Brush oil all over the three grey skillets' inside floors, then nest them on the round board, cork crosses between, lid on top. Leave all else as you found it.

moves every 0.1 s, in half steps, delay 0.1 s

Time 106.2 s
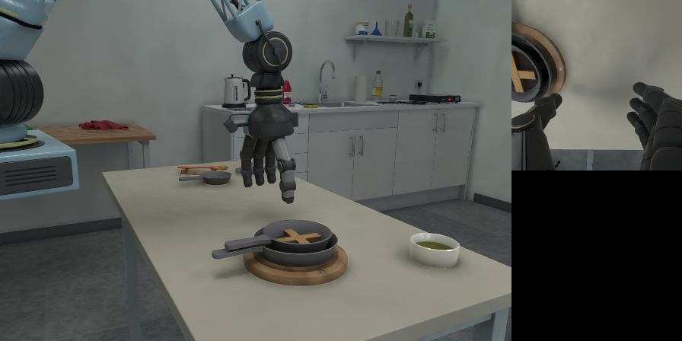C513 R505561481505600501463501593123t500425677i530571678m500571678r470571678e434402454

R461504608500498504500t500513501i500493501m500493501r500494501
R459504607t500503500i500500501m500501500r500500501
R459504607i500501500m500502500r500501500
R459504607
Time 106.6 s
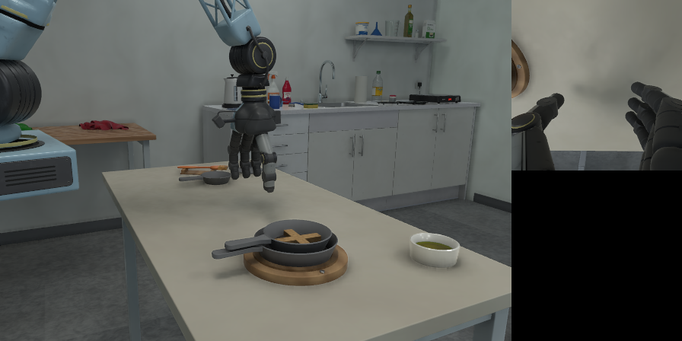C513 R497562503503600501463501593113t500431677i530567678m500567679r470567679e433402466

R459504607502498502500
R458502609
R459502607500498502500r500501500
R459504607
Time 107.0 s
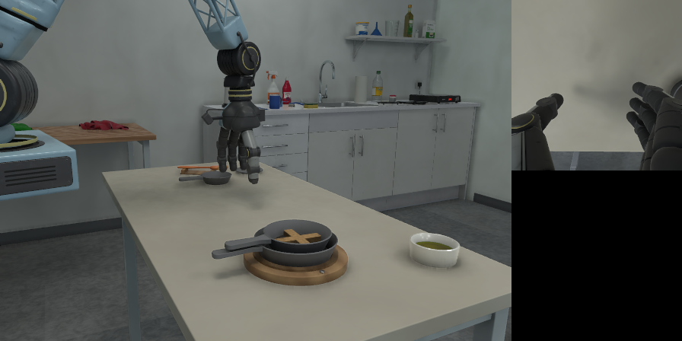C513 R488563526503600501462500592119t500428676i530570678m500570678r470570678e433403477

R459506607500498502500
R461504608
R459502607
R459502607502500502500
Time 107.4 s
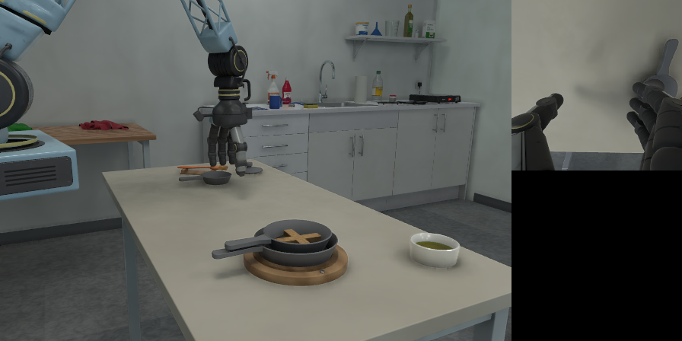C513 R479564551502600500461501592119t500428676i530570678m500570678r470571678e433407492

R459504605502498502500
R461510602500498502500
R466516590
R473524570
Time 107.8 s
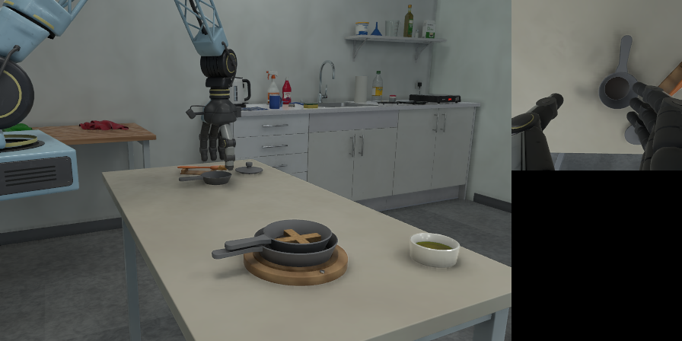C513 R471565572500600500460501592119t500428676i530570678m500571678r470571678e433412505

R483524543
R493518520
R498510504
hold
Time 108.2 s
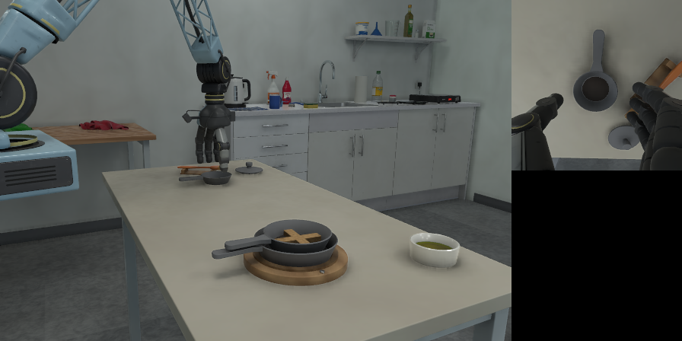C513 R468569580500600500460501592119t500428676i530570678m500571678r470571678e434415510

hold
hold
R502514496500500502500t500502500i500498500m500499500r500499500
R502530494t500505500i500495500m500495500r500496500
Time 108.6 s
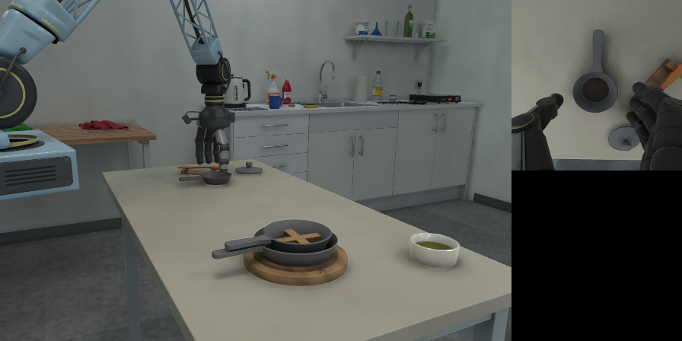C513 R467570580500600500460500592119t500428676i530570678m500571678r470571678e435416510

R502540496i500495500
R500534498i500496500m500495500r500495500
R498524500t500498500i500499500m500501500r500501500
R500514500t500504500i500496500m500497500r500497500
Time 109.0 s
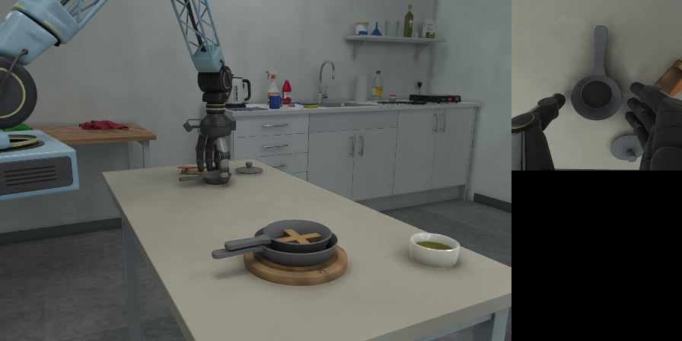C513 R468577579499600500460500592110t500432676i530565678m500566678r470566678e438419513

Rt500499500i500499500m500499500r500499500
Rt500501500m500500499r500500499
Rt500508500i500496500m500496500r500496500
Rt500501500i500501500m500499500r500499500
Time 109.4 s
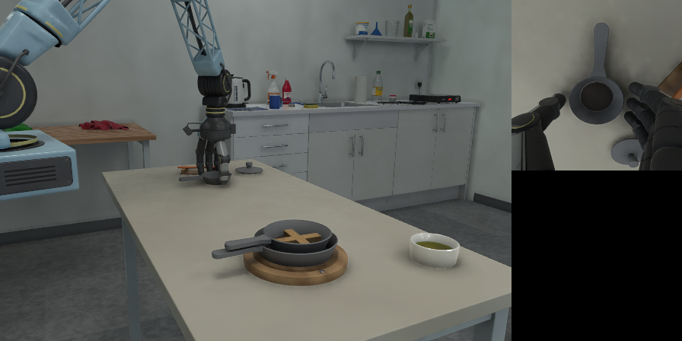C513 R468578579500600500460500592110t500432676i530564678m500565678r470566678e438419513

Ri500498500m500498500r500498500
Rt500501500i500496500m500496500r500496500
Rt500503500i500495500m500495500r500495500
Rt500504500i500495500m500494500r500494500
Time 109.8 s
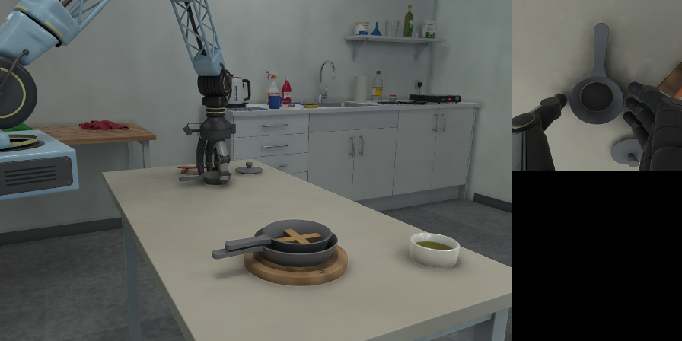C513 R468578579500600500460500592104t500435676i530561678m500562678r470562678e438419513

Rt500504500i500495500m500494500r500494500
Ri500495500m500495500r500495500
Rt500503500i500495500m500499500r500495500
Rt500499500i500495500m500501500r500495500
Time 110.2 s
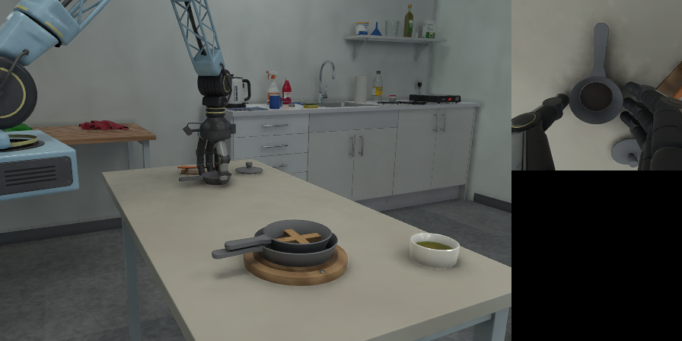C513 R468578579500600500460500592095t500438676i530555678m500557678r470556678e438419513

Ri500495500r500495500
Ri500495500r500495500
Rt500499500i500495500r500495500
Ri500495500r500495500
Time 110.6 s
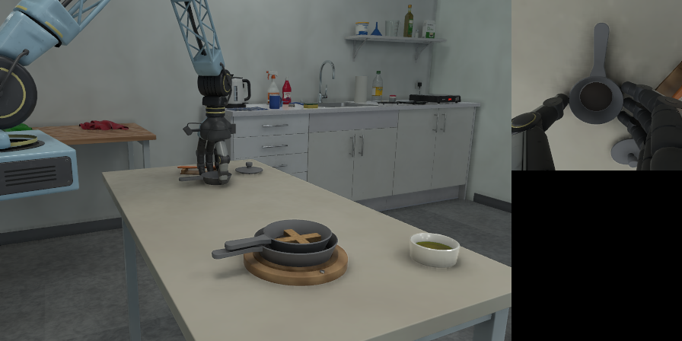C513 R468578579500600500460500592097t500437676i530550678m500558678r470551678e438419513

Ri500495500r500495500
Ri500495500r500495500
Ri500501500r500495500
Rt500510500i500498500m500496500r500498500
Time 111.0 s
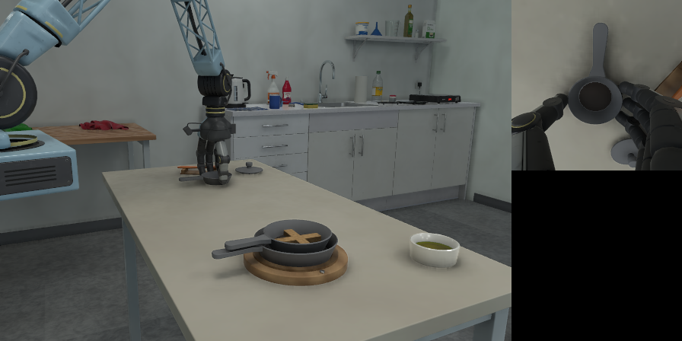C513 R468578579500600500460500592098t500436676i530546678m500558678r470546678e438419513

Rt500519499i500494499m500492500r500495499
Rt500526498i500489499m500488500r500491499
R500496500t500522499r500489499
R500478500t500522499i500487499m500488500r500487499
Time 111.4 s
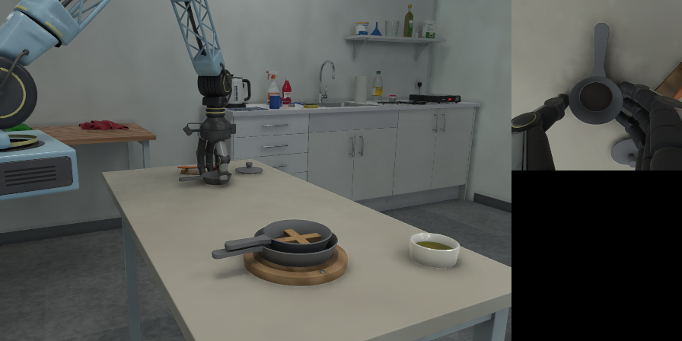C513 R468578579500600500460500592092t500441676i530547678m500556678r470547678e438419513

R500458500
R500440500
R500436500i500487498
R500452500
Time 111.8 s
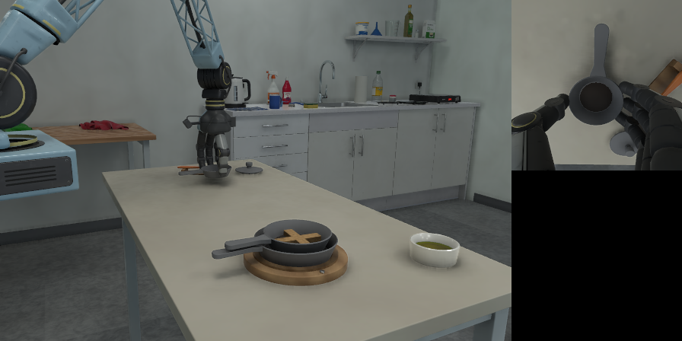C513 R468571579500600500460500592091t500441676i530546678m500555678r470546678e435416510

R500474498
hold
hold
hold
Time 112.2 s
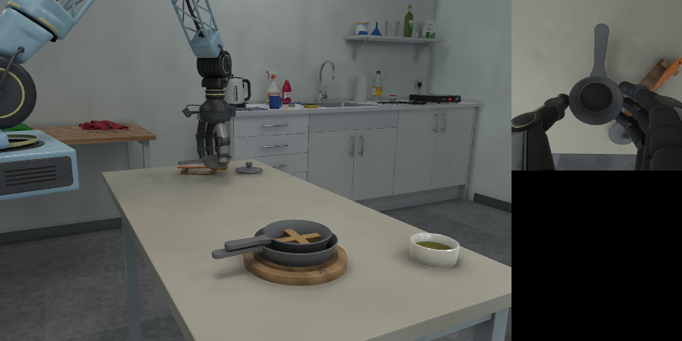C513 R468565579500600500460500592091t500441676i530546678m500555678r470545678e433413507

R503482490
R508466476
R518462445
R528472416500498500500
